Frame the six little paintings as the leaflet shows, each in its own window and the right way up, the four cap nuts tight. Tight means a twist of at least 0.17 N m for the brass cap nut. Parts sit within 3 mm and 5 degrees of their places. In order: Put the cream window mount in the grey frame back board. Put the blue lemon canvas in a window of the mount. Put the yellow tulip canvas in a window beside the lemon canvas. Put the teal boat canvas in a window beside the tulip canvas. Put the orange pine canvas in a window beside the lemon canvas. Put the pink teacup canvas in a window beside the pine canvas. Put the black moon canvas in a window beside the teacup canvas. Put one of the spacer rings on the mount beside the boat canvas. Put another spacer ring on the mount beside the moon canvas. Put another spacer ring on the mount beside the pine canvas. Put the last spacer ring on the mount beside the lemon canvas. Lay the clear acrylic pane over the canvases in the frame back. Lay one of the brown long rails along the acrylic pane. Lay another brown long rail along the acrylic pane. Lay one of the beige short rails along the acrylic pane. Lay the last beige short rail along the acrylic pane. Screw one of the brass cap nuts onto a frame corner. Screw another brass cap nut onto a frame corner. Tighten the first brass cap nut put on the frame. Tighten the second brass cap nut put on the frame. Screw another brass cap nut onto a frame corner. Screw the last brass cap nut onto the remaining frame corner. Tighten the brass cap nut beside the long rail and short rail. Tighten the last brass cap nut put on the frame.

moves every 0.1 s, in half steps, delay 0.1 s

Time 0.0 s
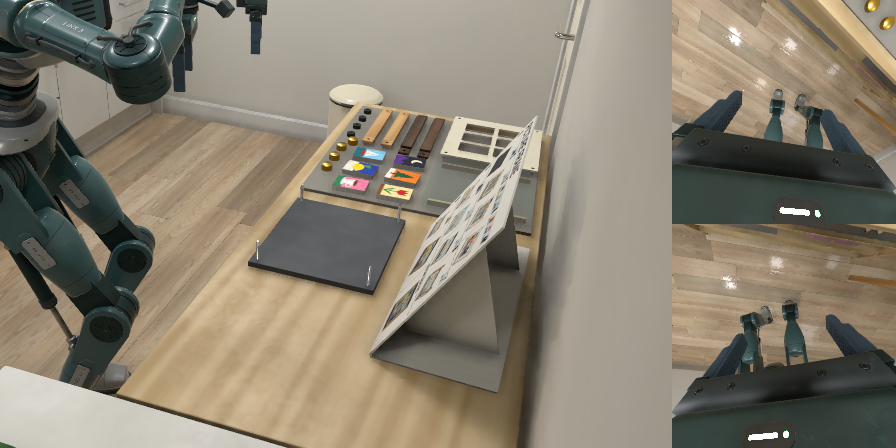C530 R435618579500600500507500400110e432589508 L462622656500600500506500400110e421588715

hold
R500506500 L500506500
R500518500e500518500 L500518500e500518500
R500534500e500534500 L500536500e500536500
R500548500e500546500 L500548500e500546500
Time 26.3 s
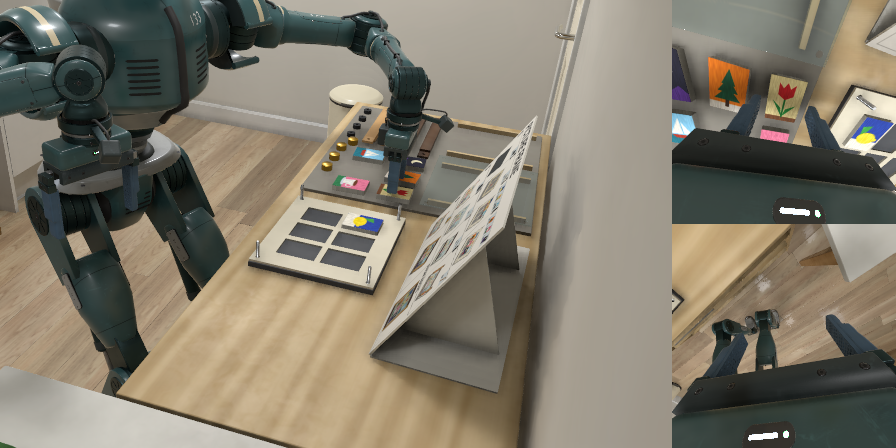C530 R423635472500600500436500423110e351599459 L542667579500600500472500404063e525610652

L500528500
L500516500
hold
hold
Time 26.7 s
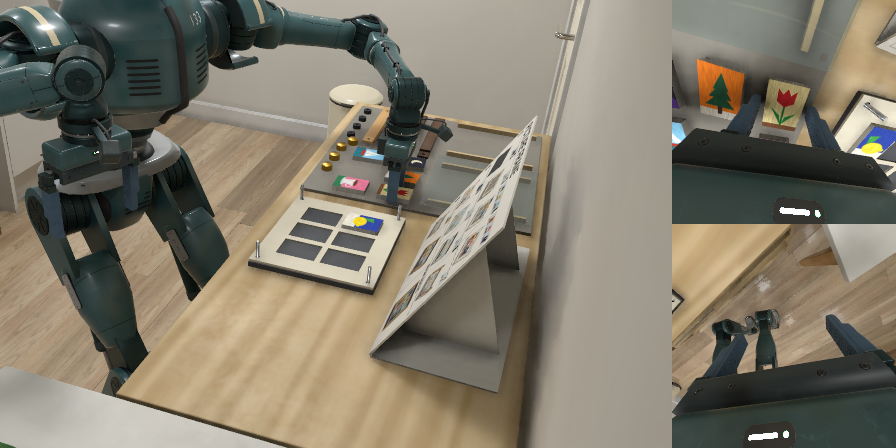C530 R423635472500600500436500423110e351599459 L542672579500600501473501404063e525612651

L500500500500500500460
L500500500501500502460
L500500500501500502460
L500500500500500500460
L500500500499500498490
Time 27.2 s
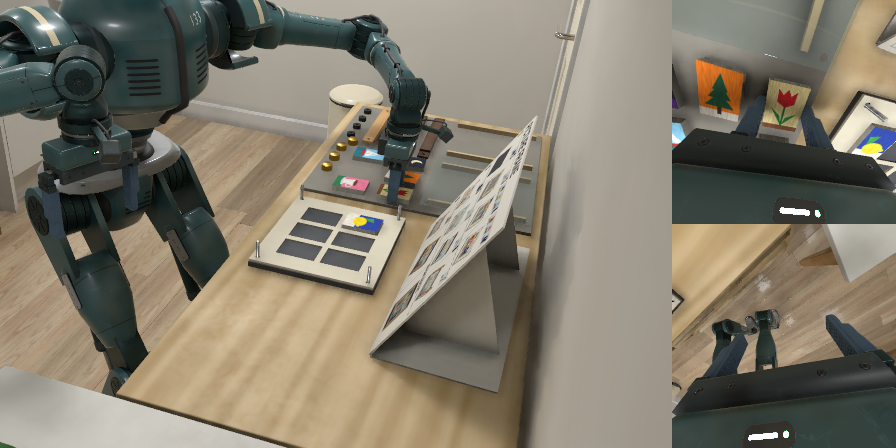C530 R423635472500600500436500423110e351599459 L542672579499600501473500404050e525612651

L500500500500500500490
L500500500500500500490
hold
hold
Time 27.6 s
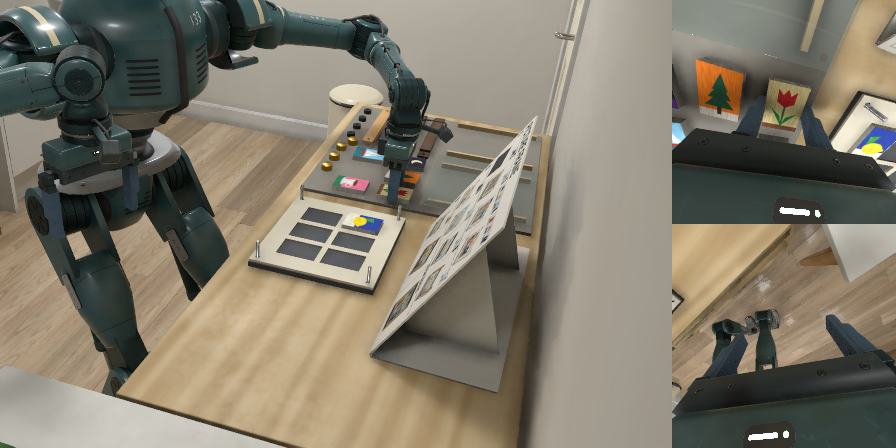C530 R423635472500600500436500423110e351599459 L542672579500600501473501404049e525612651

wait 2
L500468500
L497440497
L489434474
L477448446
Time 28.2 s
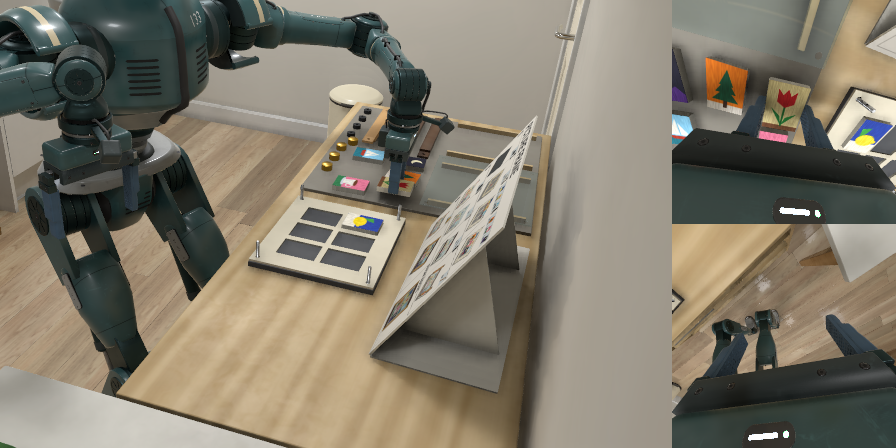C530 R423635472500600500436500423110e351599459 L542666579500600500473500404049e525610651

L466470420
L456490404
L454500397500502500500e522510399
L453500395
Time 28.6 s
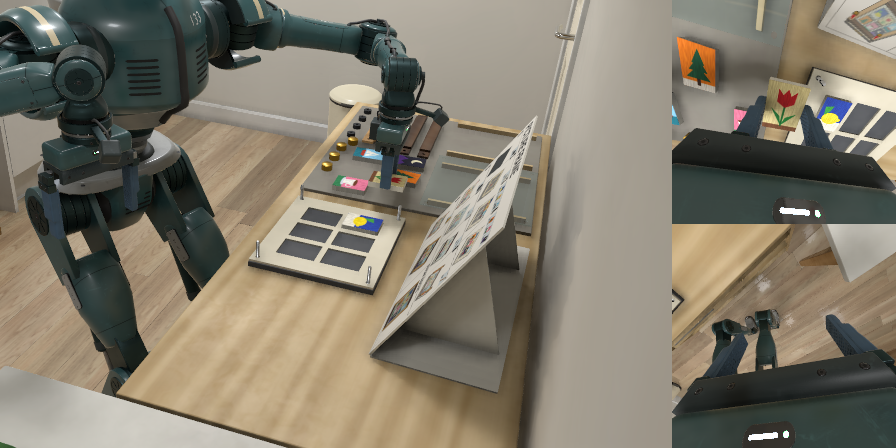C530 R423635472500600500436500423110e351599459 L535659563500600501473501404049e530612637

L453500395500502500500
L454502398500502500500
L458508404
L463518417498502501500
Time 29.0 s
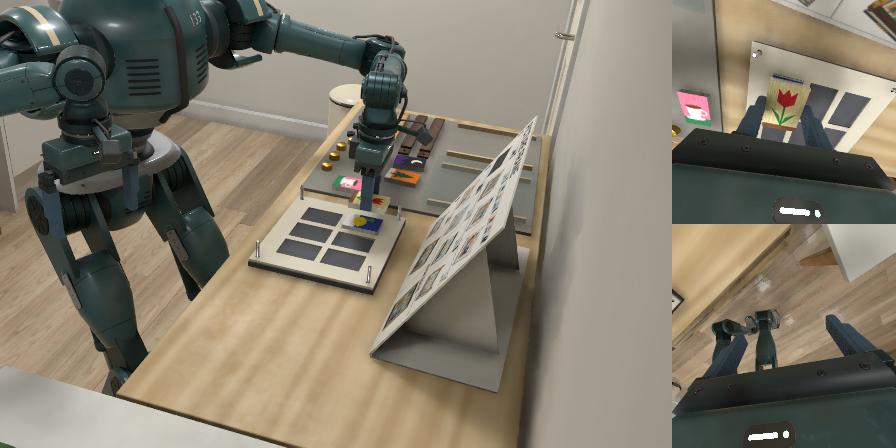C530 R423635472500600500436500423110e351598459 L524659538500600502471502404049e531614608

L476536449
L490546480
L499532496
hold
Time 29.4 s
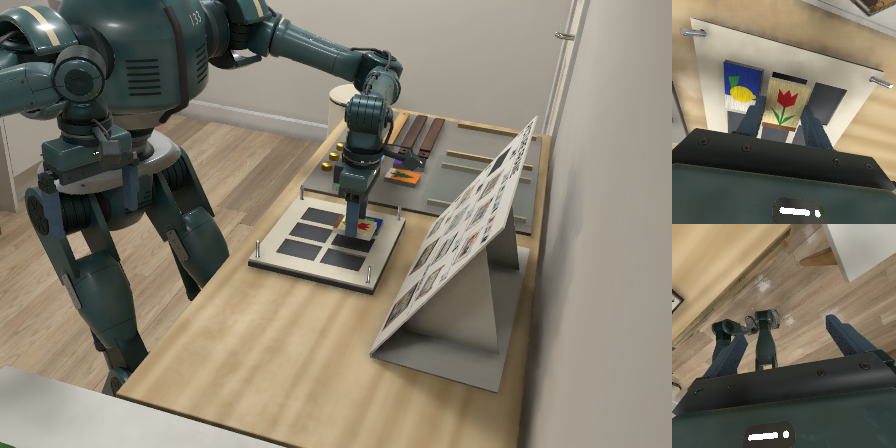C530 R423635472500600500436500423110e351599459 L520666529499600501471501404049e529618602

hold
hold
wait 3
L500508500500502500500
L501516502e501500502
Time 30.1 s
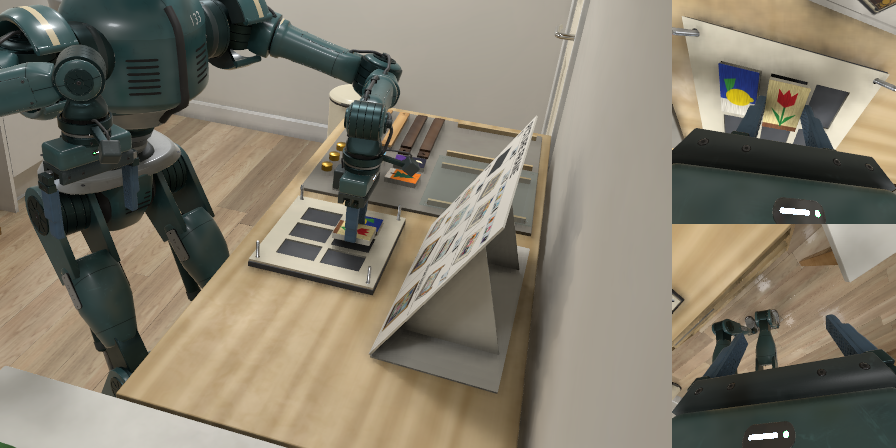C530 R423635472500600500436500423110e351599459 L520667528499600501471501404049e529618602

L500518500
L500514500
L498514501
L500512500
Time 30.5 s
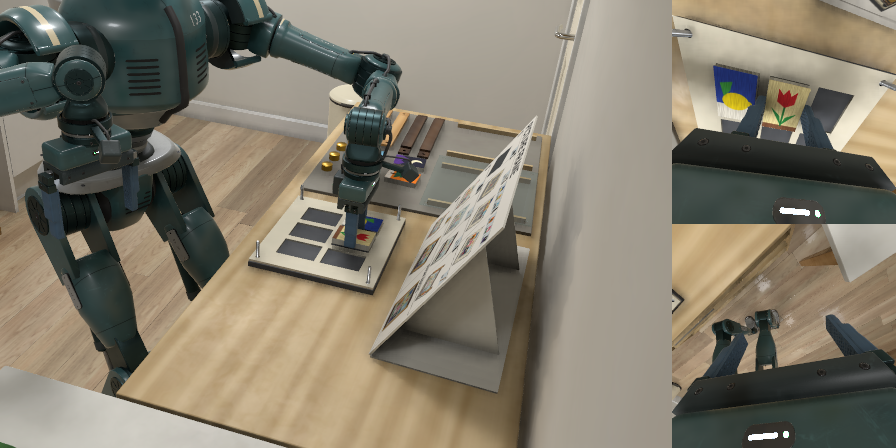C530 R423635472500600500436500423110e351599459 L520671529499600501470501405049e529619602

hold
hold
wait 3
L500504500500500500514
L500504500500500500505
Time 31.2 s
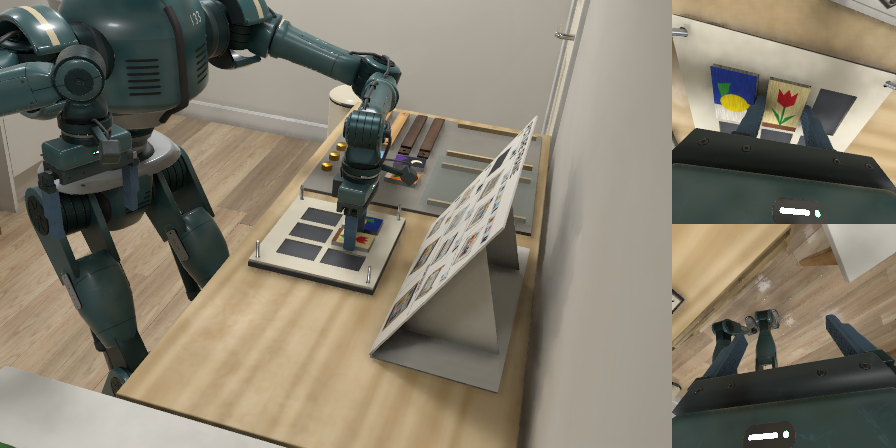C530 R423635472500600500436500423110e351599459 L520671529499600501470501405049e529619602

hold
hold
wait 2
L500472500
L501444504
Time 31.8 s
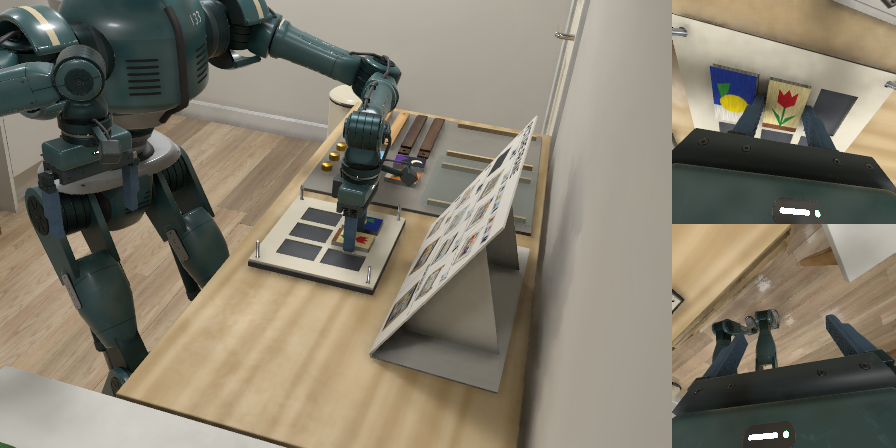C530 R423635472500600500436500423110e351599459 L520672529499600501470501405054e529620602

L503432520
L505438542500500500509
L509460572500498500500
L511486596
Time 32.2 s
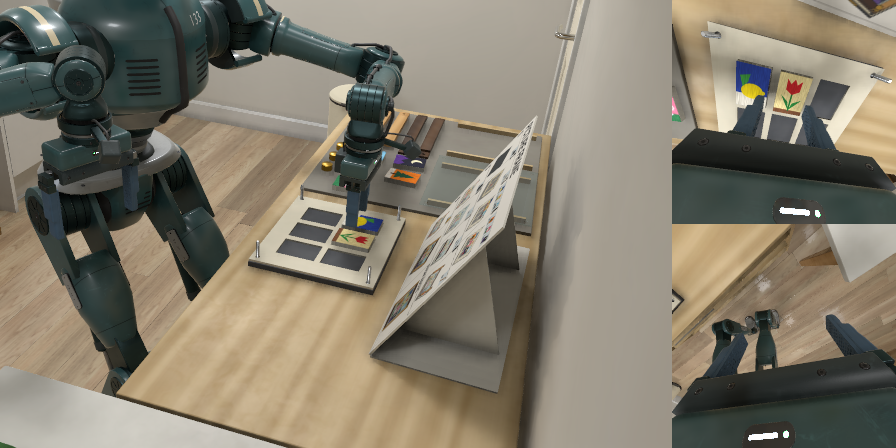C530 R423635472500600500436500423110e351599459 L521658535500600500470500405062e531614610

L513500608502498499500e502492609
L513500608502498499500e495488613
L512500607e486484611
L513502608501498502500
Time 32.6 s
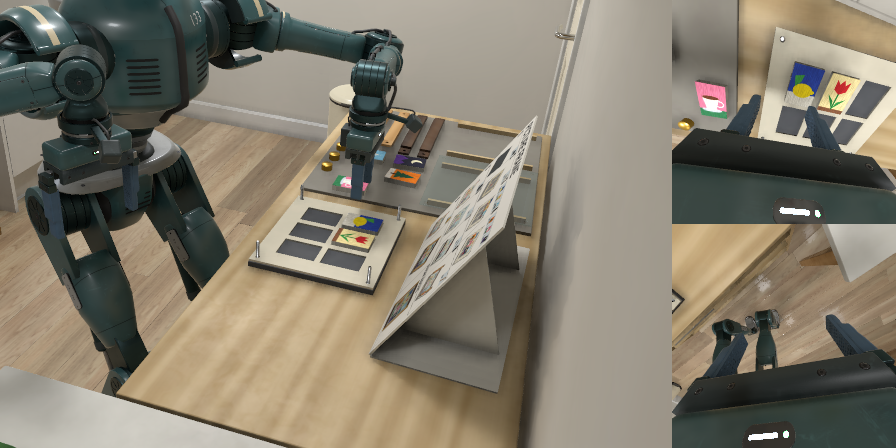C530 R423635472500600500436500423110e351599459 L523657555500600501471501404063e531612628

L513502608501496502500
L513502608
L513500608502498499500
L513500608
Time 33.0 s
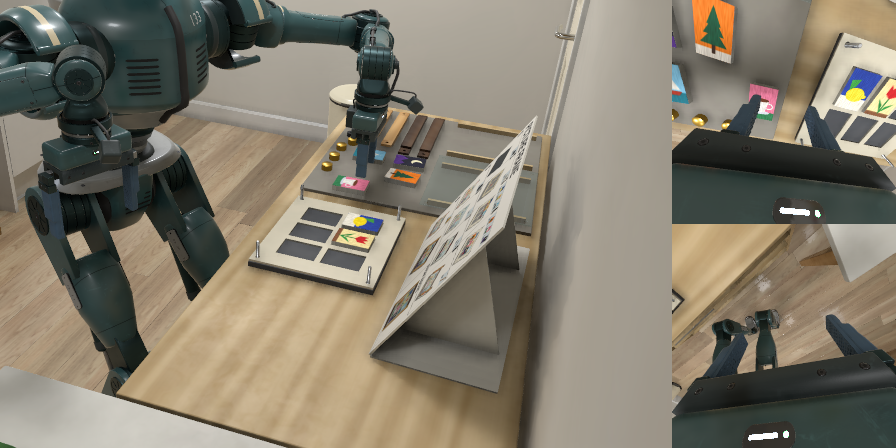C530 R423635472500600500436500423110e351598459 L526657581500600500473500404063e521606658

L513500608500498500500
L513500608500498500500
L513500608502496499500
L512502605e418462566
